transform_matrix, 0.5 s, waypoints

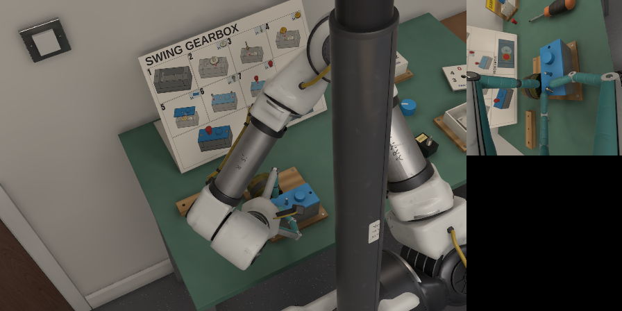R 416 -87 66, 53 -52 -67, -48 48 -74, 21, tips 0 -16 168, 15 9 167, -14 8 168. Base. Camera -141 218 1055, 57 -22 -79, -44 -89 -7
matrix: -0.704 -0.477 0.526 0.416 -0.710 0.475 -0.519 -0.087 -0.002 -0.739 -0.674 0.066; gripper: 0.021; thumb: 0.000 -0.016 0.168; index: 0.015 0.009 0.167; middle: -0.014 0.008 0.168
base: 0.000 0.000 0.000

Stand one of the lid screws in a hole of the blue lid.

matrix: -0.705 -0.678 0.209 0.406 -0.709 0.674 -0.206 -0.078 -0.002 -0.294 -0.956 0.058; gripper: 0.020; index: 0.014 0.009 0.168; middle: -0.014 0.009 0.168
